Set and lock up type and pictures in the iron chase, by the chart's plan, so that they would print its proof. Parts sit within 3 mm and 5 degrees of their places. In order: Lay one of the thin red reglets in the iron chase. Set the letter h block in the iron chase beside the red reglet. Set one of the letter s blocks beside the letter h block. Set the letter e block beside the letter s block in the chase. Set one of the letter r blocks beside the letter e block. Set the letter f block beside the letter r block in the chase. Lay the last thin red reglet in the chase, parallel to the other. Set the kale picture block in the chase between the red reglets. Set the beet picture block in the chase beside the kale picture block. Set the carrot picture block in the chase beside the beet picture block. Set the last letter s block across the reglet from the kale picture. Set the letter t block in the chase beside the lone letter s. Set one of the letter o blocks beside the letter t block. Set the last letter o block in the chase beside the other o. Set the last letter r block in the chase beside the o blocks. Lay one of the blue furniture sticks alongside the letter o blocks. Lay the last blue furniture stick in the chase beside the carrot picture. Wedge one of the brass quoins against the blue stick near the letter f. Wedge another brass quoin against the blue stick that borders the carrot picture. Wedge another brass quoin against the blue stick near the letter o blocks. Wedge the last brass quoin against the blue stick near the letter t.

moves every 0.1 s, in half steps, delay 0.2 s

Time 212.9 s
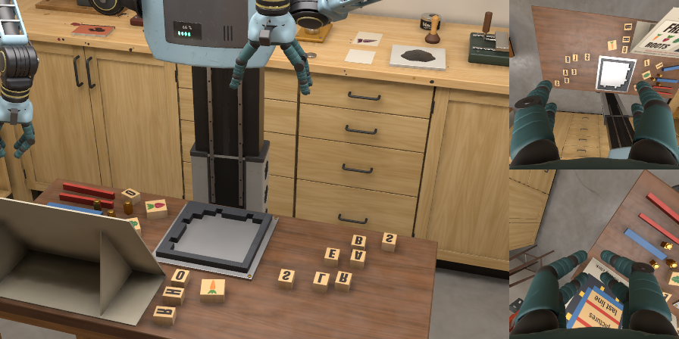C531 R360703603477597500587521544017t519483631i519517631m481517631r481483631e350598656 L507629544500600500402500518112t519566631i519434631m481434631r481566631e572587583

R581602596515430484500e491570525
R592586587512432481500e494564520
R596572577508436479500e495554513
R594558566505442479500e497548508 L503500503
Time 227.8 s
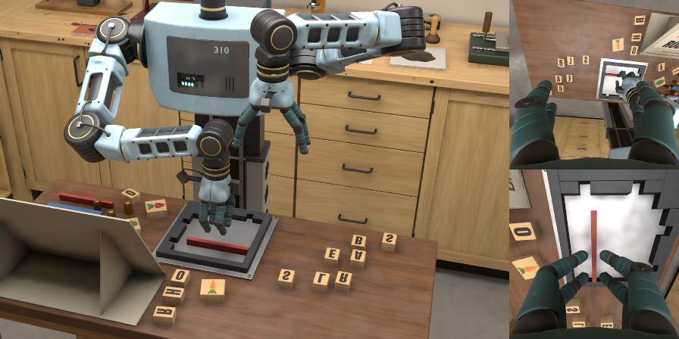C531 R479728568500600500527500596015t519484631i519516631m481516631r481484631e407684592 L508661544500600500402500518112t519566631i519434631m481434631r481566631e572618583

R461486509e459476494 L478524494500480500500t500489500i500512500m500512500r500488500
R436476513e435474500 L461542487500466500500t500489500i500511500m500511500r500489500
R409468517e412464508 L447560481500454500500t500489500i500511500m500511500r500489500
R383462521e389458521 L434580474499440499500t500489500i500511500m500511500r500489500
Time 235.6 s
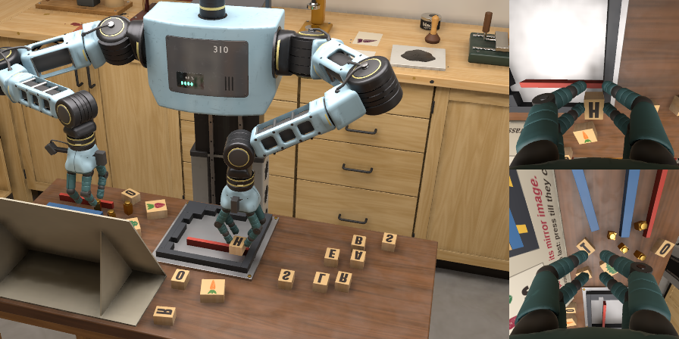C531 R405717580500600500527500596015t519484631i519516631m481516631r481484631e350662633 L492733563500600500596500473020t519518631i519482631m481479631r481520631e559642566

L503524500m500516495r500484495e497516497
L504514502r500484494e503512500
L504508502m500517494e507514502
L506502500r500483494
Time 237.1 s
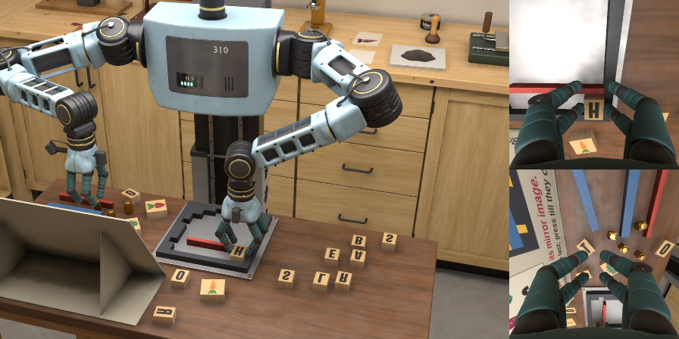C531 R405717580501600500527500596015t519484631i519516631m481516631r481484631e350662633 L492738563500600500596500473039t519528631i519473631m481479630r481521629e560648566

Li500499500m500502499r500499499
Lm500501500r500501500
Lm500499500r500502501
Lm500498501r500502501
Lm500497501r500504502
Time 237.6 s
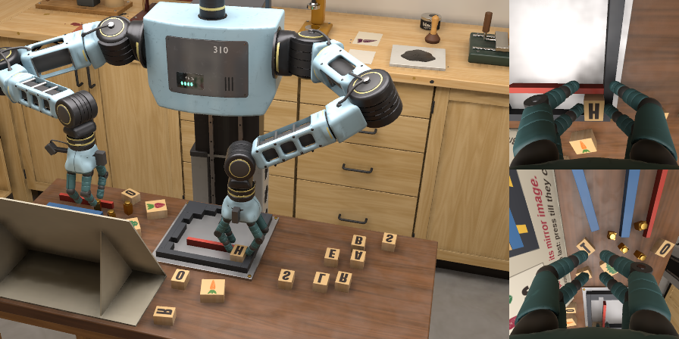C531 R405717580500600500527500596015t519484631i519516631m481516631r481484631e350662633 L492738563500600500596500473040t519528631i519472631m481478629r481523629e560648566

Lm500495502r500505502
Lm500495501
Lm500496501
hold
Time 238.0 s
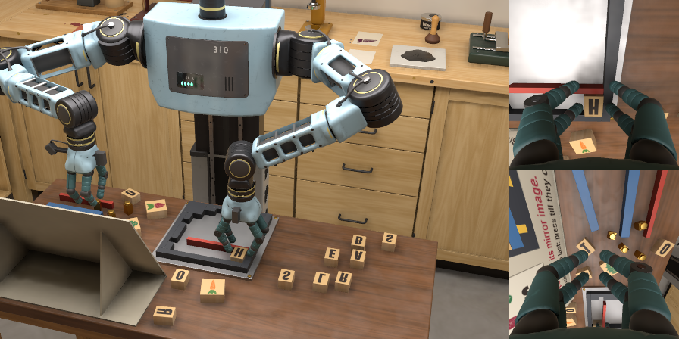C531 R405717580500600500527500596015t519484631i519516631m481516631r481484631e350662633 L492738563500600500596500473040t519528631i519472631m481474631r481527631e560648566

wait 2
L501486501t500503500i500497500m500497500r500503500
L501472501501502501500
L507460496499512501500m500497500r500503500
L516460488496522501500
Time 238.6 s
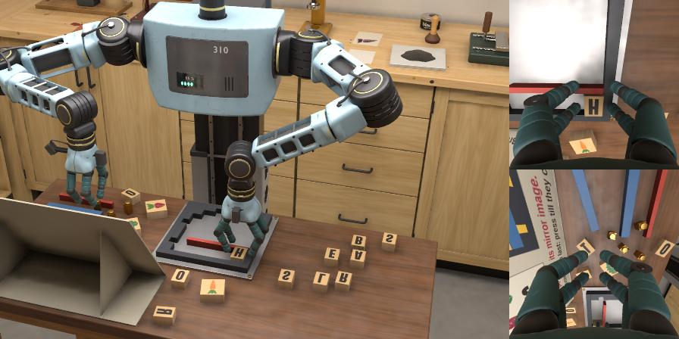C531 R405717580500600500527500596015t519484631i519516631m481516631r481484631e350662633 L492737563500600500596500473043t519530631i519471631m481471631r481529631e561647566

L528470477491540503500
L539480466488558505500
L548488455485578511500
L553490448483592514500e570496549
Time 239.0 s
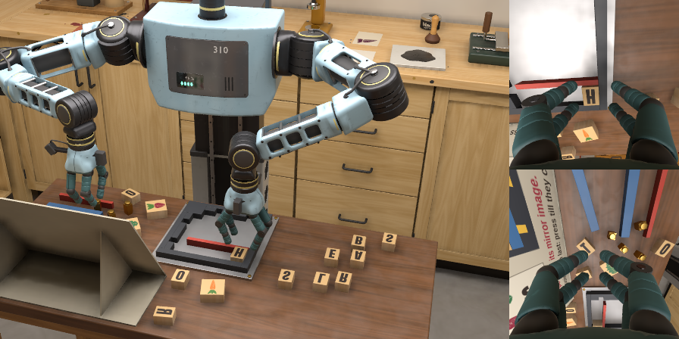C531 R405717580501600500527500596015t519484631i519516631m481516631r481484631e350662633 L496731559498600496589501454046t519531631i519469631m481469631r481531631e567644570

L552492444482600516500e567498552
L549494447485602519500e563510553
L547496451489604521500e556524552
L547500456491602522500
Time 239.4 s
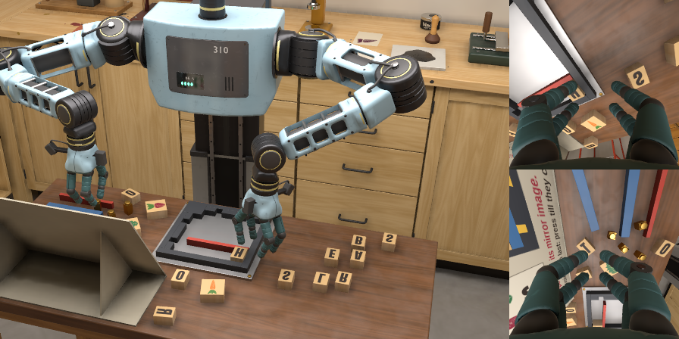C531 R405717580501600500527500596015t519484631i519516631m481516631r481484631e350662633 L504729550485599492551501414046t519531631i519469631m481469631r481531631e578644578

L542502463492594521500
L536504472495582518500
L528502480498564515500
L519502488500546511500
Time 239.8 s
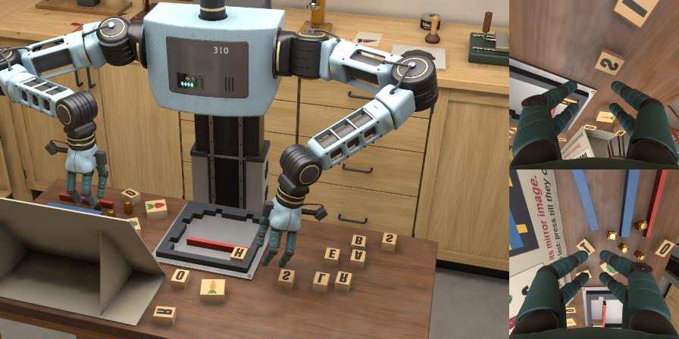C531 R405717580500600500527500596015t519484631i519516631m481516631r481484631e350663633 L510730544472596500504501400046t519531631i519469631m481469631r481531631e584648585

L510500493500526506500
L506500500500512503500
hold
hold
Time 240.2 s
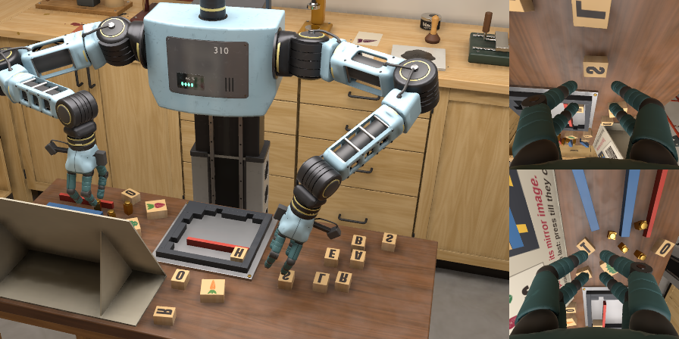C531 R405717580500600500527500596015t519484631i519516631m481516631r481484631e350663633 L513730542467594508478501402046t519531631i519469631m481469631r481531631e585649585

hold
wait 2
L499500501
L497500503
hold
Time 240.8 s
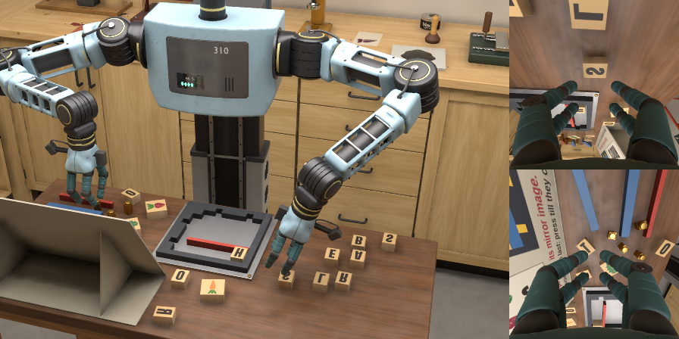C531 R405717580500600500527500596015t519484631i519516631m481516631r481484631e350663633 L514730542467594508478500402046t519531631i519469631m481469631r481531631e585649585

hold
hold
L499516501
L499532501499502499500
L499542501
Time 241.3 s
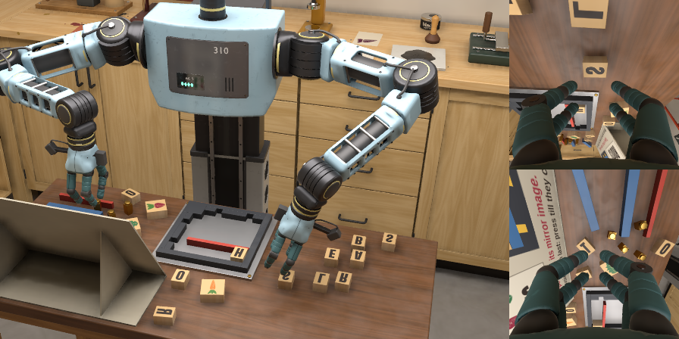C531 R405717580500600500527500596015t519484631i519516631m481516631r481484631e350663633 L513731542467594508478500402046t519531631i519469631m481469631r481531631e584649584

L500542500
L500536500
L501528501
L500516503
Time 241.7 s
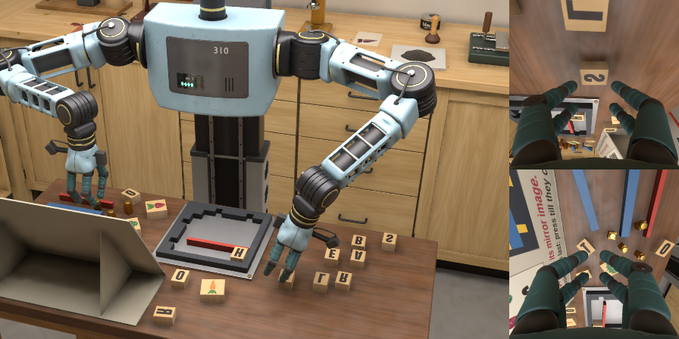C531 R405717580500600500527500596015t519484631i519516631m481516631r481484631e350663633 L513737541467594508477500403046t519531631i519469631m481469631r481531631e583652582

hold
hold
hold
Lt500495500i500505500m500505500r500495500
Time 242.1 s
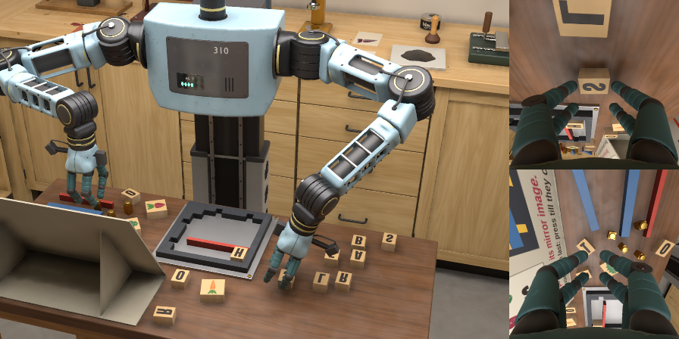C531 R405717580500600500527500596015t519484631i519516631m481516631r481484631e350663633 L513740541467594508477500403046t519531631i519469631m481469631r481531631e582652582

hold
Lt500494500i500505500m500505500r500495500
Lt500496500i500505500m500505500r500495500
Lt500496499i500506499m500505499r500494499
Lt500493498i500512497m500510497r500490497
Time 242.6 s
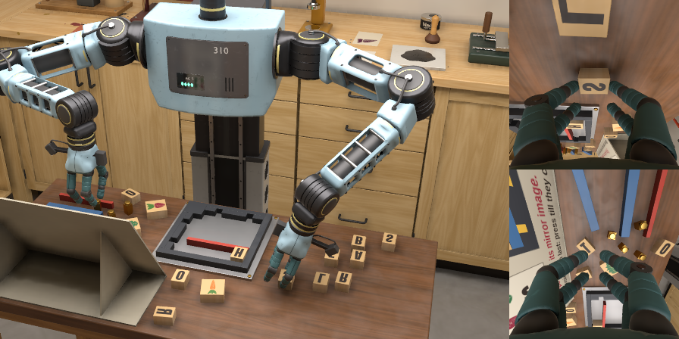C531 R405717580500600500527500596015t519484631i519516631m481516631r481484631e350663633 L513740541467594508477500403038t519526631i519473631m481473631r481527631e582652582

Lt500490497i500516496m500513496r500487496
Lm500510497
Lt500489497i500517495m500508498r500492498
Lt500491498i500515496m500502500r500498500
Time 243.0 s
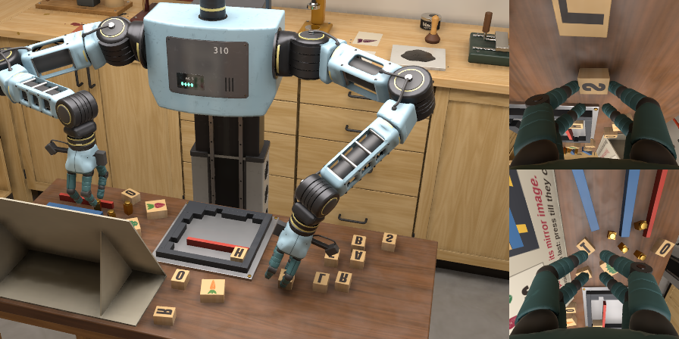C531 R405717580500600500527500596015t519484631i519516631m481516631r481484631e350663633 L513740541467594508477500403035t519525631i519474631m481484628r481516629e582652582

L500494503t500493498i500512497m500498501r500503501
L500472503t500494499i500509498m500494502r500506502
L498444504t500496499i500508498m500493502r500507502e510480507
L487428509i500506499m500493502r500506502e511474512
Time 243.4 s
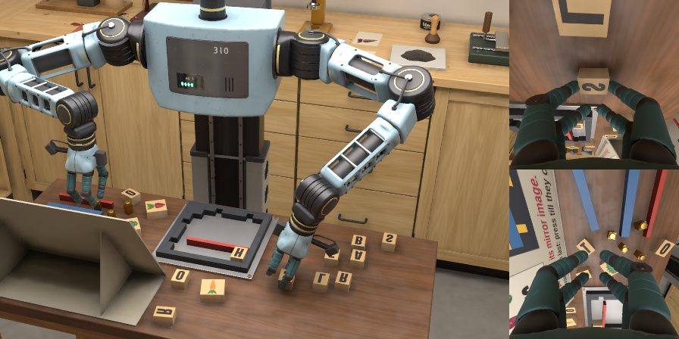C531 R405717580500600500527500596015t519484631i519516631m481516631r481484631e350663633 L513740541467594508477500403035t519525631i519474631m481487628r481513628e582652582

L472426520e505474506
L446444533500502500500t500494499i500510498m500501500r500499500e492480491
L423464547500504500500t500492499i500513497m500504499r500496499e477484475
L399486561t500492498i500514496m500506498r500495498e458490457
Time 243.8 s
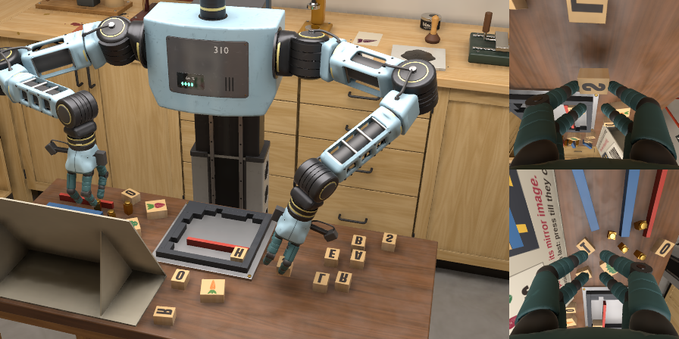C531 R405717580500600500527500596015t519484631i519516631m481516631r481484631e350662633 L509727544467594507477499403036t519525631i519473631m481480630r481519630e584648583

L384500569501506501500i500512497m500503499r500497499e440490444
L384512572t500494499i500510498m500499500r500501500e429498441
L397518566501504501500t500496499i500508498m500496501r500504501
L419518554i500507499m500495502r500505502
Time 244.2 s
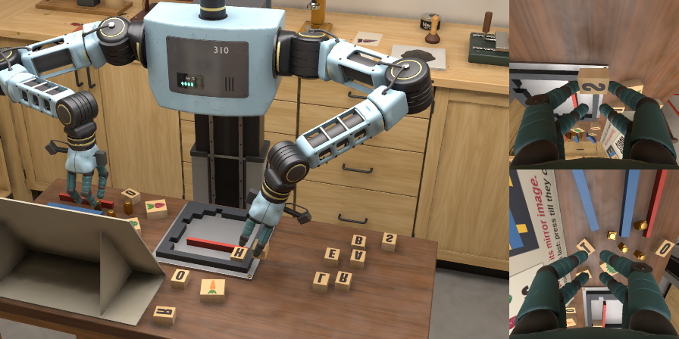C531 R405717580500600500527500596015t519484631i519516631m481516631r481484631e350663633 L493726553468594508475500403035t519525631i519473631m481484629r481515629e575646575

L442514538t500497499i500506499m500495501
L467508523500502503500t500495499i500508498m500499500r500501500
Lt500494499i500510498m500502499r500498499
Lt500493499i500512497m500504499r500496499
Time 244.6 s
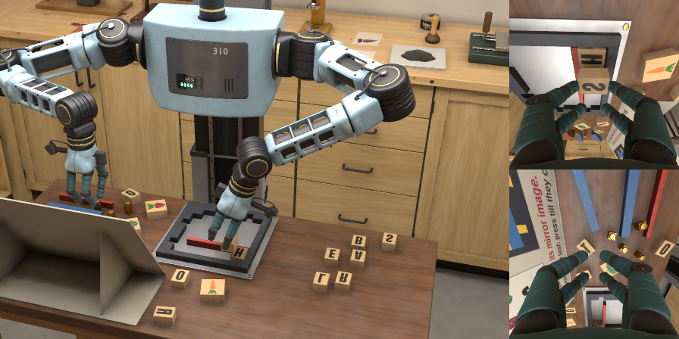C531 R405717580500600500527500596015t519484631i519516631m481516631r481484631e350663633 L479729561468594509473500404036t519525631i519473631m481479630r481520630e566647569

Lt500492499i500513497m500505499r500496499
L501500501500500500500i500512497m500503499
Lt500494499i500510498m500499500r500501500
L501506501t500496499i500507499m500496501r500504501
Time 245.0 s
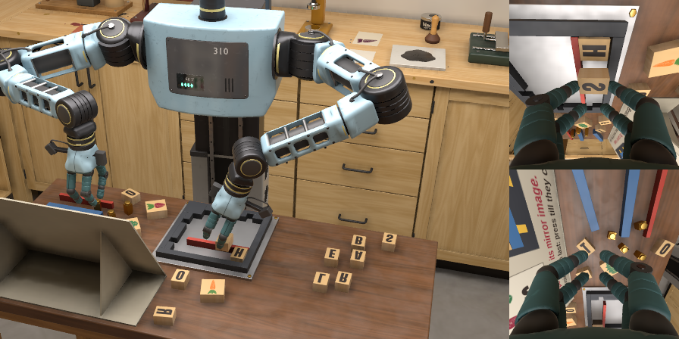C531 R405717580500600500527500596015t519484631i519516631m481516631r481484631e350663633 L479729561467594509473500404035t519525631i519473631m481483629r481516629e566647569

L501516499t500497499i500506499m500495502r500505501
L501524499501502499500i500505499m500495501r500505501
L501530499
L501528501i500506498m500499500r500501500
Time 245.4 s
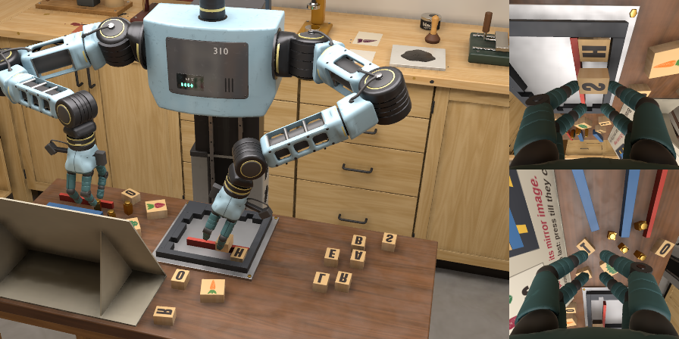C531 R405717580500600500527500596015t519484631i519516631m481516631r481484631e350663633 L479731561467594509473500404036t519525631i519473631m481480630r481519630e565648569

L503522500t500494498i500510497m500504499r500496499
L506514500t500492498i500514496m500507498r500493498
L507506502t500491498i500515497m500508498r500492498
L507502502
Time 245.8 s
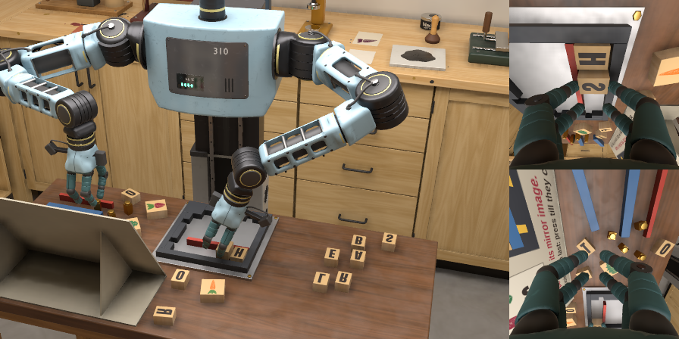C531 R405717580500600500527500596015t519484631i519516631m481516631r481484631e350663633 L479736561468594511472501404035t519525631i519473631m481481629r481518630e564650568

Lt500492498i500513497m500502499r500498499
Lt500494499i500510498m500498501r500503501
Lt500495499i500508498m500495501r500505501
Lt500496500i500507499m500494502r500506502
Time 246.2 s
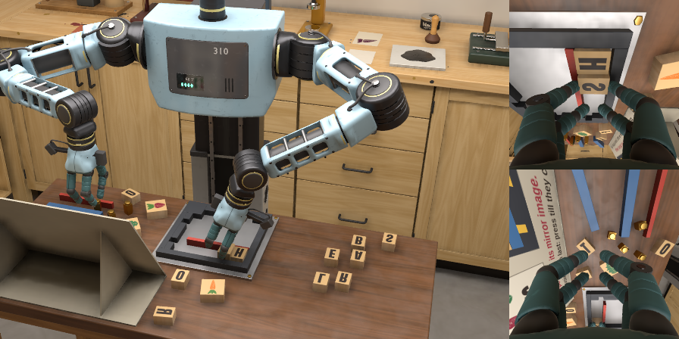C531 R405717580500600500527500596015t519484631i519516631m481516631r481484631e350663633 L480736561468594510472501404035t519525631i519474631m481485628r481514628e565650568

Lt500497500i500506499m500494502r500505502
Li500504499m500497501r500503501
Lt500499500i500502500m500501500r500499500
Lt500501500i500499500m500502499r500498499
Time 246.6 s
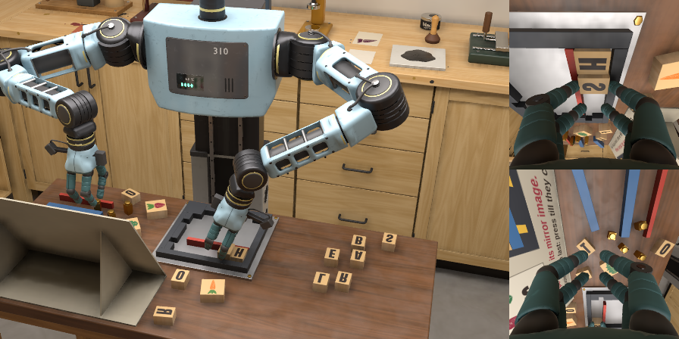C531 R405717580500600500527500596015t519484631i519516631m481516631r481484631e350663633 L480736561468594510472501404036t519526632i519473631m481479630r481520630e565650568

Lt500503499i500497500m500500499r500500499
Lt500505499i500495499m500497499r500504499
Lt500506500i500493500m500490501r500510501
L501500501t500503500i500496500m500490501r500511501
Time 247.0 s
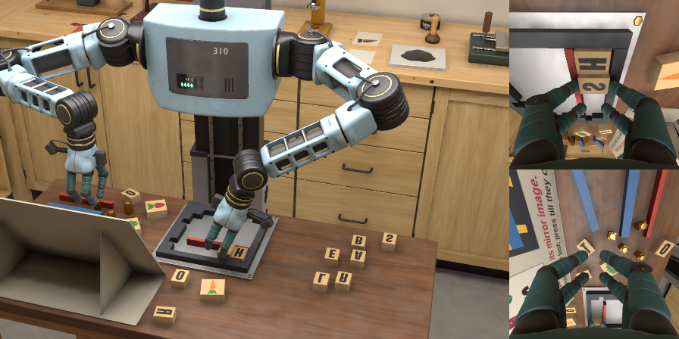C531 R405717580500600500527500596015t519484631i519516631m481516631r481484631e350663633 L480736561468594510472501404042t519529631i519471631m481480629r481520629e565650568

Li500499500m500492501
Li500501500m500495501r500505501
hold
L501496501i500501500
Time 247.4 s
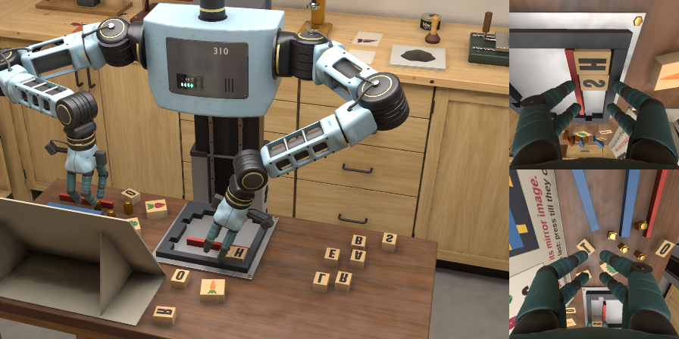C531 R405717580500600500527500596015t519484631i519516631m481516631r481484631e350663633 L480736561468594510472501404049t519532631i519467631m481471630r481529630e565650568

L501486501i500501500r500501500
L504472502
L515462502
L532460503
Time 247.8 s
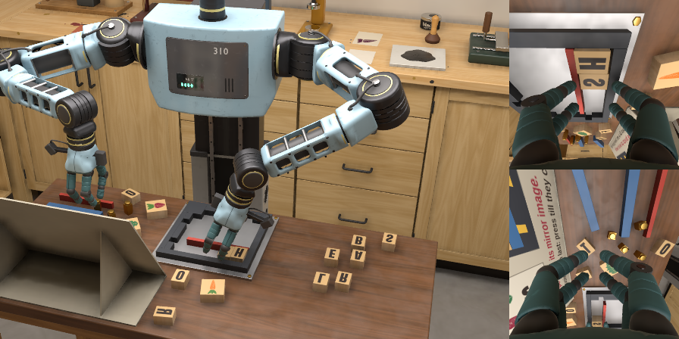C531 R405717580500600500527500596015t519484631i519516631m481516631r481484631e350663633 L480734560468594510472501404048t519532631i519468631m481469631r481531631e565650569

L557466502500498500500e555484536
L582472503e570486552
L609478503500498500500
L629482503500498500500
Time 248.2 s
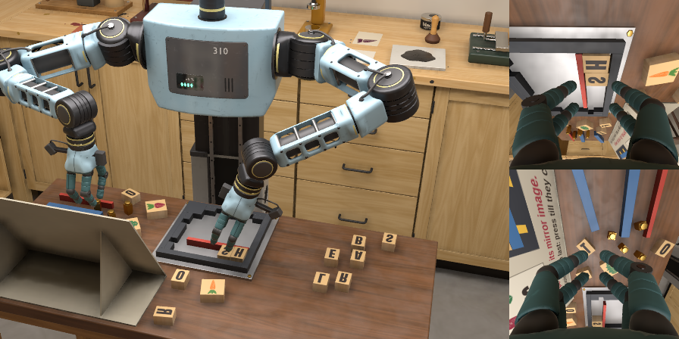C531 R405717580501600500527500596015t519484631i519516631m481516631r481484631e350662633 L488728560468594509473500404048t519532631i519468631m481469631r481531631e574647574

L640488501
L644496502500498500500
L644506502500498500500
L643512504
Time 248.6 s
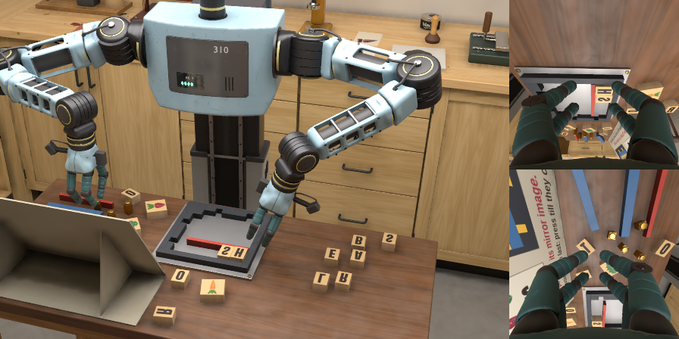C531 R405717580501600500527500596015t519484631i519516631m481516631r481484631e350662634 L510726560467594509474500403048t519532631i519468631m481469631r481531631e590649593

L631518503500498497500
L615520503500498497500
L589518502
L564514501
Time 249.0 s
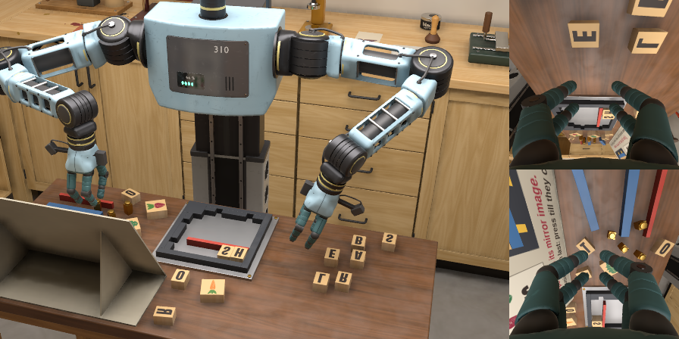C531 R405717580501600500527500596015t519484631i519516631m481516631r481484631e350662633 L532728561466594508475499403048t519532631i519468631m481469631r481531631e598652611

L537508501
hold
hold
L501498501500498500500
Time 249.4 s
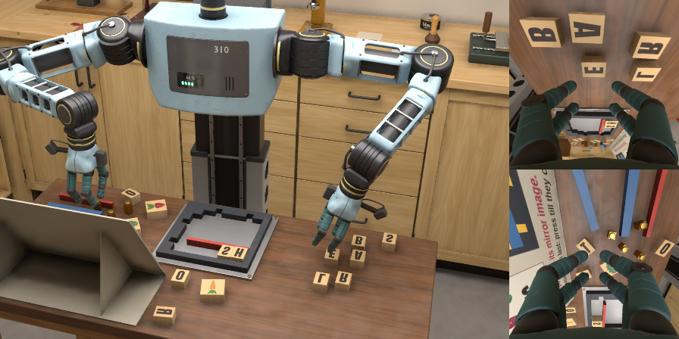C531 R405717580500600500527500596015t519484631i519516631m481516631r481484631e350662633 L540730561467594508476500403048t519532631i519468631m481469631r481531631e599653616

L500498503
hold
hold
L497516503
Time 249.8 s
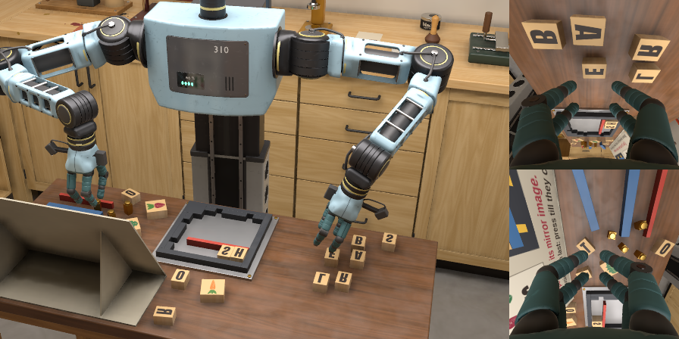C531 R405717580500600500527500596015t519484631i519516631m481516631r481484631e350662633 L541730561466594508476500403048t519532631i519468631m481469631r481531631e599653617

L497534503
L494544503
L496544501
L497534503
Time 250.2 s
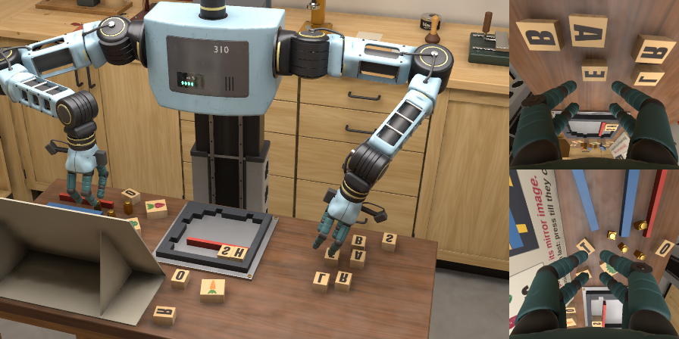C531 R405717580500600500527500596015t519484631i519516631m481516631r481484631e350662633 L540735561467594508476500403048t519532631i519468631m481469631r481531631e599653614

L498526504
L500516503499500499500
hold
hold
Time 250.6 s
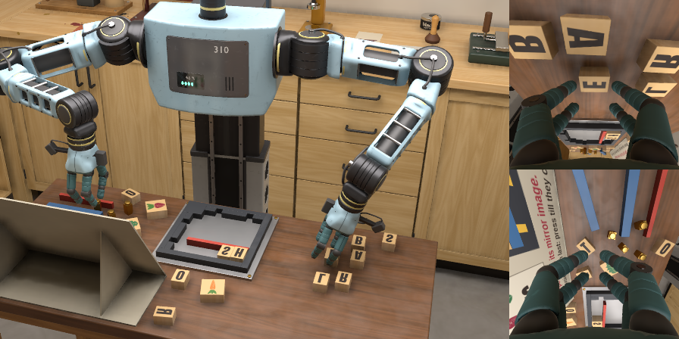C531 R405717580500600500527500596015t519484631i519516631m481516631r481484631e350662633 L540740561467594508476500403048t519532631i519468631m481469631r481531631e598653612

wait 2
Lt500495500i500505500m500505500r500495500
hold
Lt500495500i500505500m500505500r500495500
Lt500495500i500505500m500505500r500495500
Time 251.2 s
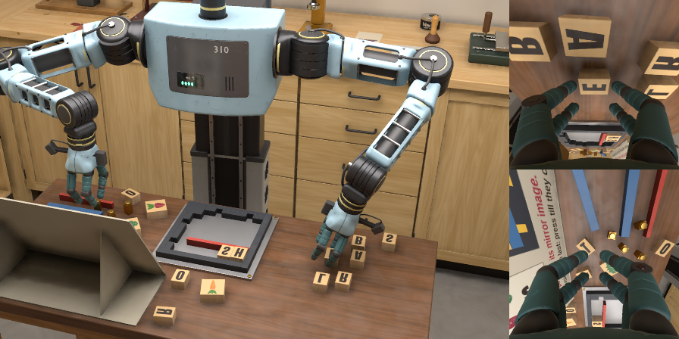C531 R405717580500600500527500596015t519484631i519516631m481516631r481484631e350662633 L540740561467594508476500403043t519529631i519470631m481471631r481530631e598653612

L500498503t500496499i500506499m500505499r500495499
Lt500493498i500511497m500510497r500490497
Lt500490497i500516495m500514496r500487496
L499498501m500511497
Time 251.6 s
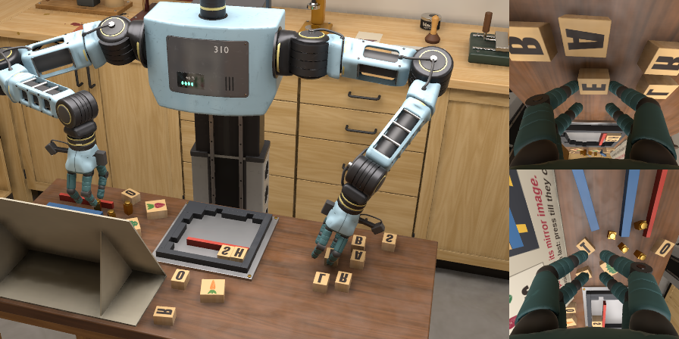C531 R405717580500600500527500596015t519484631i519516631m481516631r481484631e350662633 L540740561467594508476500403036t519525631i519473631m481478630r481522630e598653612

Lt500489497i500517495m500508498r500492498
Lt500490498i500516496m500503499r500497500
Lt500492499i500513497m500499501r500501501
Lt500494499i500511498m500495502r500505502
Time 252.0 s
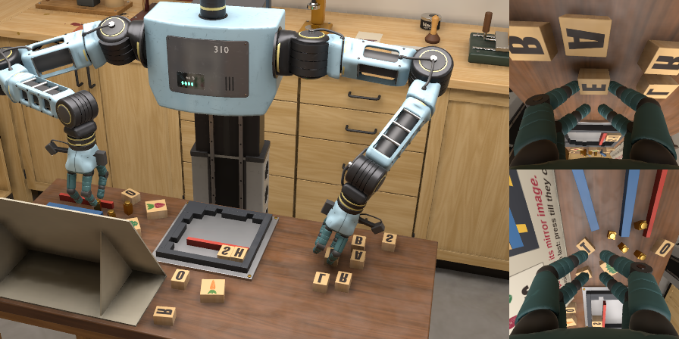C531 R405717580500600500527500596015t519484631i519516631m481516631r481484631e350662633 L540740561467594508476500403035t519525631i519474631m481489627r481512627e598653612

L500484503t500495499i500508498m500493502r500507502
L500458503t500496499i500507499m500493502r500507502
L491434503t500497499i500506499m500494501r500506501
L476424503i500505499r500504501
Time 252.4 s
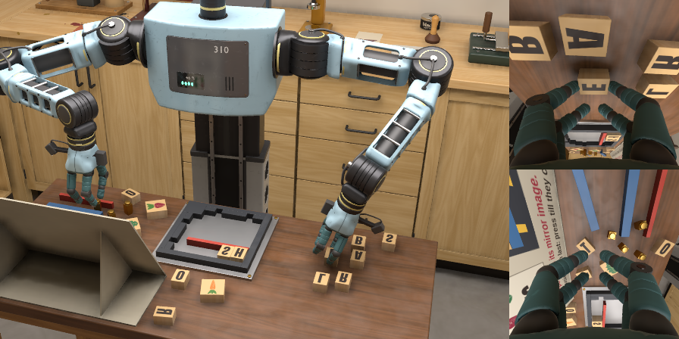C531 R405717580500600500527500596015t519484631i519516631m481516631r481484631e350662633 L540739561467594508476500403036t519525631i519473631m481484629r481516629e598653613

L450432505500502500500t500495499i500508498m500499500r500501500
L422450504t500492499i500513497m500505499r500495499
R499500501 L391468506t500490497i500517495m500510497r500490497
L365478508501502501500
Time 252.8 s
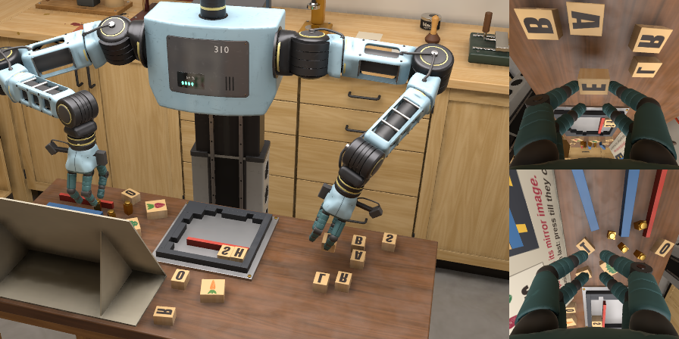C531 R405717580500600500527500596015t519484631i519516631m481516631r481484631e350662633 L533726561467594507476499403036t519525631i519473631m481481630r481520630e598652613

L350486509501504501500t500492498i500514497m500503499r500497499
Re500502500 L341494511t500494499i500510498m500497501r500503501e424482363
L337502510t500496499i500508498m500493502r500507502
L337512510499502501500i500507498m500493502r500507502
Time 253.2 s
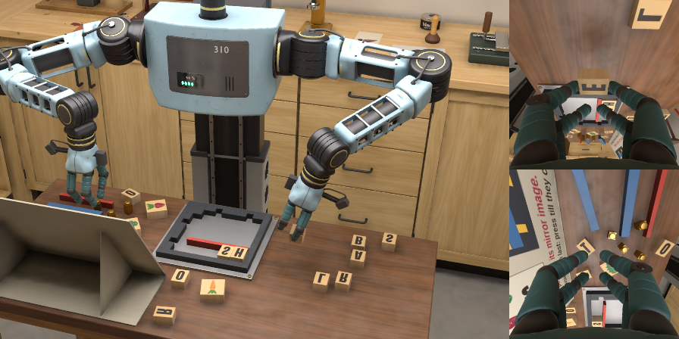C531 R405717580500600500527500596015t519484631i519516631m481516631r481484631e350662633 L513724562468594509474500403035t519525631i519474631m481488628r481512628e591650593

L345520510t500497500i500506499m500494502r500506502
L360524510500502503500t500495499i500509498m500499500r500501500
L385522511t500492499i500514497m500505499r500495499e396506430
L415518508500502503500t500491498m500506498r500494498e415508453
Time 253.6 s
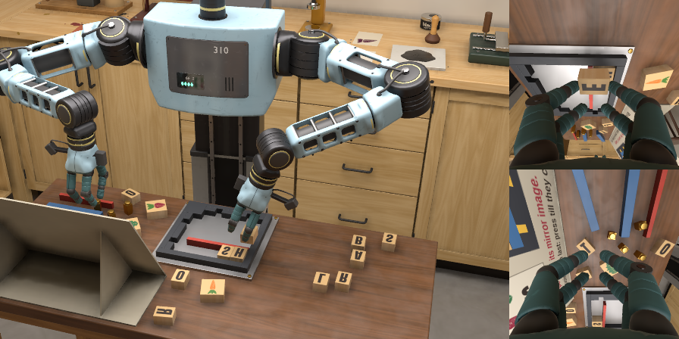C531 R405717580500600500527500596015t519484631i519516631m481516631r481484631e350663633 L483727563469594509473501404036t519526631i519473631m481481630r481520630e572649572

L446512507i500513497
L473506503t500493498i500510497m500499500r500501500
Lt500495499i500508498m500496501r500504501
Lt500496500i500507499m500494502r500505502
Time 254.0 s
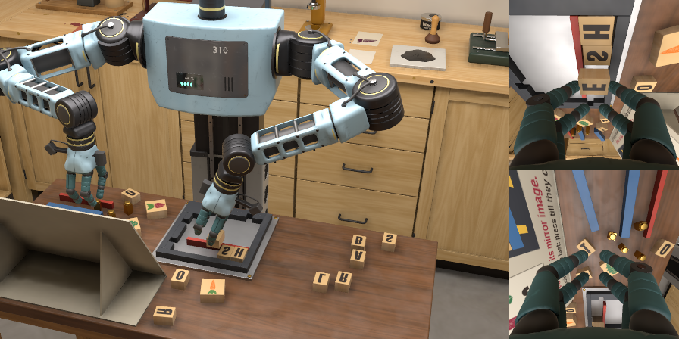C531 R405717580500600500527500596015t519484631i519516631m481516631r481484631e350662633 L472729564468594510472501404035t519525631i519474631m481486628r481515628e561650566

Lt500497500i500506499r500505502
L501500501499500501500t500496499i500507499r500503501
Lt500496499i500506499
Lt500497499i500505499m500498500r500502500
